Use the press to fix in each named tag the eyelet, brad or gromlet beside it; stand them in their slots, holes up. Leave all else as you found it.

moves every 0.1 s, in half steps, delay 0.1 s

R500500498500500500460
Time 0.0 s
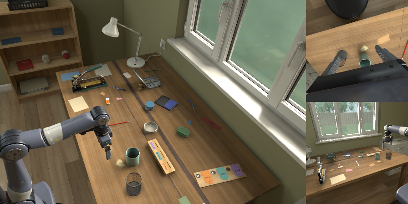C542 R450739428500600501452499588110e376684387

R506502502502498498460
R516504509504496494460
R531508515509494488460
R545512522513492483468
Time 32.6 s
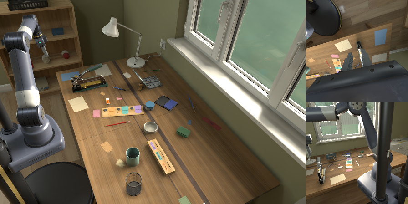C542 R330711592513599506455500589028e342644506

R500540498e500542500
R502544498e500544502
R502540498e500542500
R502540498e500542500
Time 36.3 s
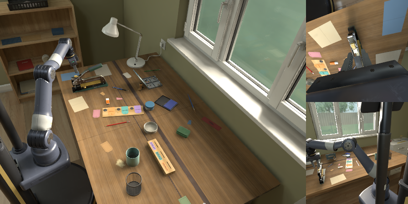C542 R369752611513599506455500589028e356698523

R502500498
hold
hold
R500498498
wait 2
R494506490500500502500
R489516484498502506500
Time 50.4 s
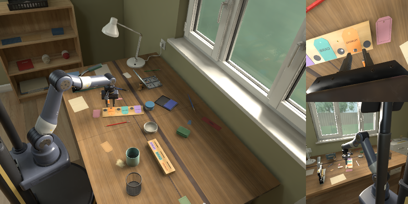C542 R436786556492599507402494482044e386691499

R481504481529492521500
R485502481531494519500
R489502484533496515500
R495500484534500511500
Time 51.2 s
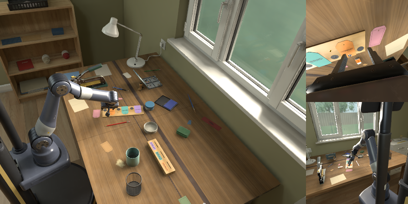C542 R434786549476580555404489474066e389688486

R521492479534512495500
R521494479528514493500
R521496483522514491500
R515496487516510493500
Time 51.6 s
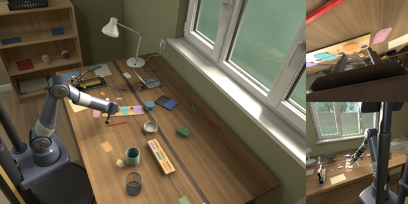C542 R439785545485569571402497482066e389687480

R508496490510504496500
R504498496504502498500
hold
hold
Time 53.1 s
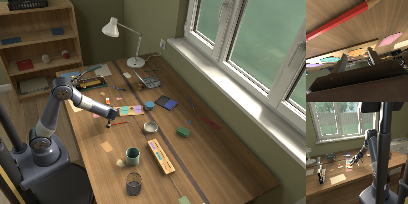C542 R441790546488566574401500484066e394690481

hold
hold
hold
R498500500500500500460
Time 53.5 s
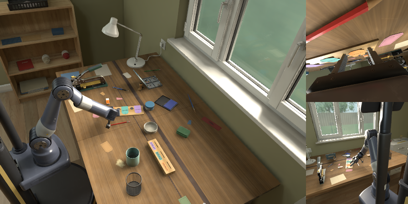C542 R441790546489566575401500485066e394689481

R498500500500500500460
R500500498500500500460
R500498498500500500460
R500498498500500500490
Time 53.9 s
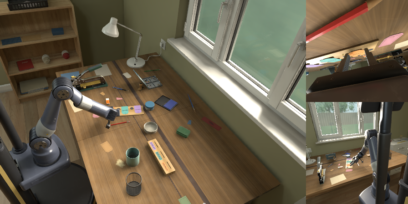C542 R441790546489566575401500485047e394689481

R500500500500500500490
R500500500500500500490
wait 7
R498482498
R498466498
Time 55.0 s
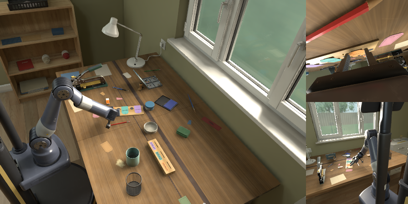C542 R441789546489566575401500485047e393689481

R498456498500506500500
R496458496500512500500
R494464492500518500500
R496472492500522500500
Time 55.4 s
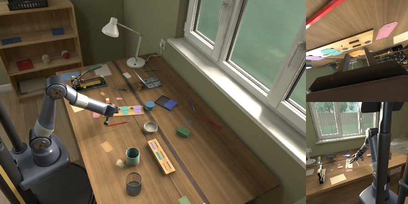C542 R440780544496566575400500496047e385685478

R494476492500524500500
R494478492500524500500
R494478490500524500500
R494478490500524500500
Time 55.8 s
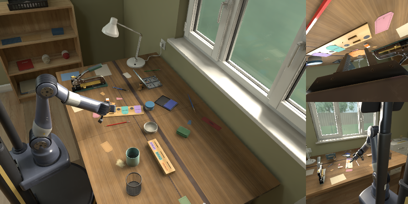C542 R439775542510566575401500514047e375681475

R492476492500524500500
R490476492500524500500
R490478490500524500500
R490478490500522500500
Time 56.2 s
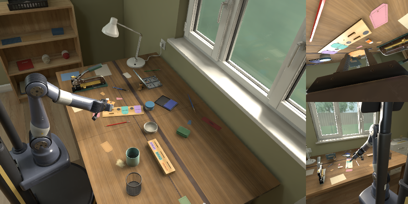C542 R437771541522566572404499530047e365679471

R490478490500522500500
R490478490500524498500
R488478491500524500500
R488478489500522500500
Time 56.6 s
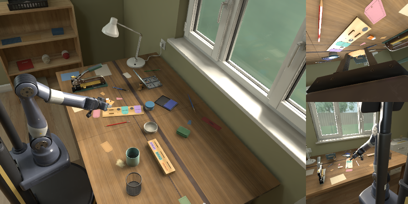C542 R435765539535566567412499548047e355677467

R488482489498518500500
R490486492498516500500
R490488494500514500500
R490488492500514500500
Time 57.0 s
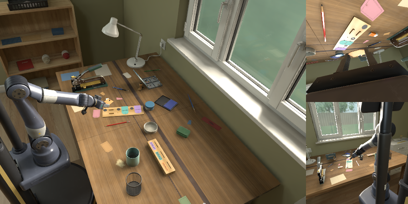C542 R432762537543566562418500558047e348677463

R492488492500514500500
R492488494500512500500
R494490494500510500500
R494492494500510500500
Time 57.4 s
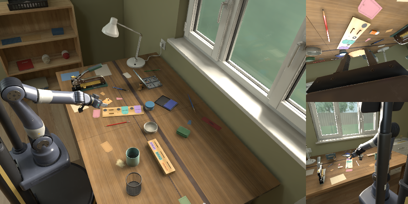C542 R431760535549566558424500565047e343678460

R494492494500510500500
R494492494500508500500
R494492494500508500500
R494492494500508500500
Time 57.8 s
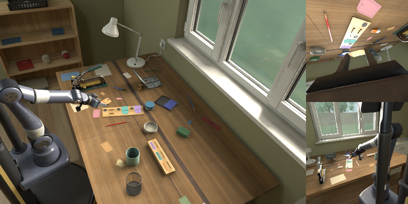C542 R430758534552566555428500569047e341678457

R494492494500508500500
R494492496500508500500
R494494496500508500500
R494494494500508500500
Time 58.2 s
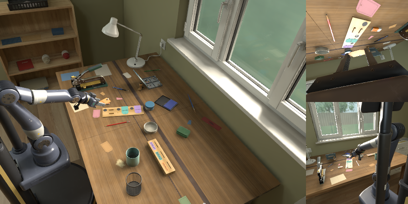C542 R428757533555566551432500574047e339679455

R494492496500508500500
R492492496500508500500
R492494496500508500500
R492494496500508500500
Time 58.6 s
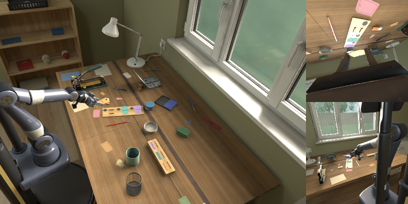C542 R426755533558566548436500577047e337679452

R490494498500506500500
R490494498500506500500
R490494498500508500500
R488494497500508500500
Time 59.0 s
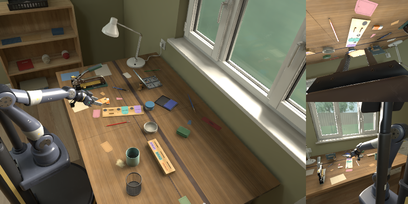C542 R424754532561566545440500580047e336680449

R486496499500508500500
R484496501500508500500
R482498503500508500500
R484496503500508500500
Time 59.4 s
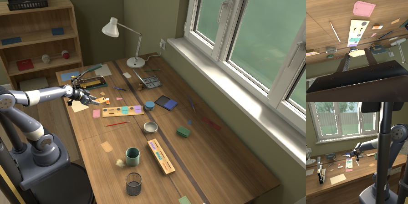C542 R420753533563566541446500584047e337681446

R490498502
hold
hold
hold
hold
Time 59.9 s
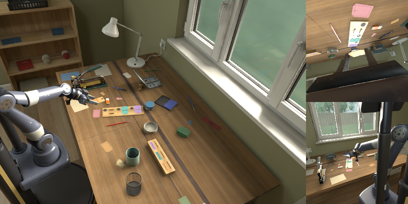C542 R419753533564566540447500585047e337681446

hold
R502500500
hold
R502500500
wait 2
R490500504500504500500
R480500507500508500500
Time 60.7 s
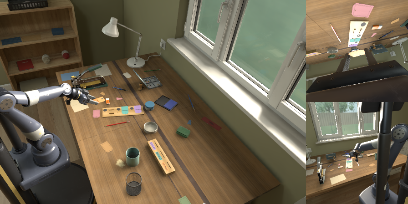C542 R418753533565566539449500586047e338681445

R474500511500508500500
R471502515502506500500
R467504519502506500500
R463506522500506500500
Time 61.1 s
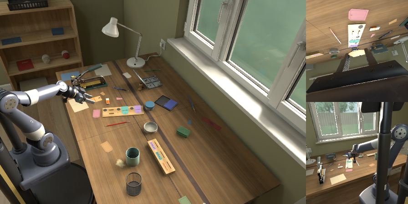C542 R412754536566566536453499588047e342680444

R459510528500504500500
R454514534500502500500
R450516540500502500500
R446518544
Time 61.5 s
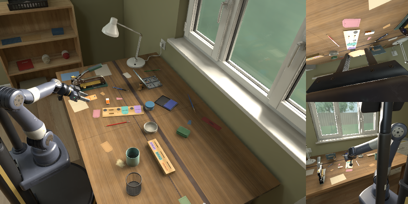C542 R401757543568566534456500590047e348679450

R444520548
R442522548
R442522548
R444522548
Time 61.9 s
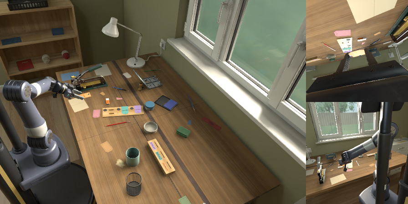C542 R387762555568566533456500590047e351677462

R442522548
R442522548
R442522548502500500500
R444520548
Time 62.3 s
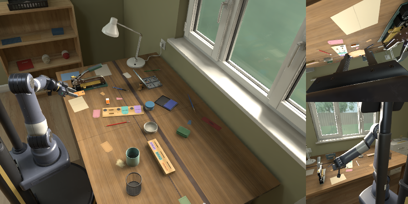C542 R375766564568565533456500590047e349678477

R444520546
R444522546
R444520548500502502500
R442520548
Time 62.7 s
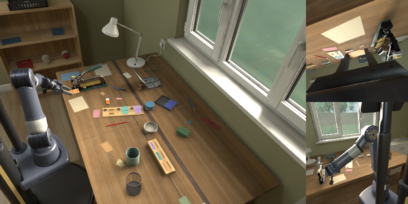C542 R363771574568566533457500590047e343681491

R442520546500500500500
R444520546
R442522548
R442522548
